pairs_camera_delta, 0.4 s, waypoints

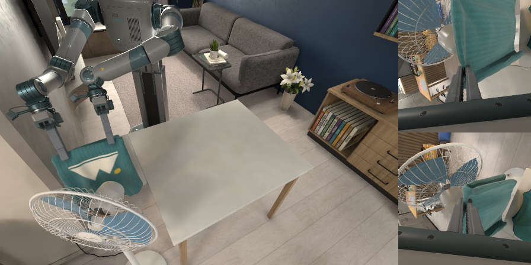R -490 89 754, 39 92 10, -38 6 92, 8. L -347 34 813, 26 96 4, -38 7 92, 7. Base. Camera 968, 3 -72 -70

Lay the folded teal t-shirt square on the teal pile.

R: position x=-76 y=-50 z=+132 rotation rx=+4.9 ry=-1.6 rz=+2.2 grip=-2 | L: position x=-75 y=-49 z=+132 rotation rx=+4.9 ry=-1.7 rz=+2.1 grip=-2 | base forward=+0 left=+0 turn_left=+0.0
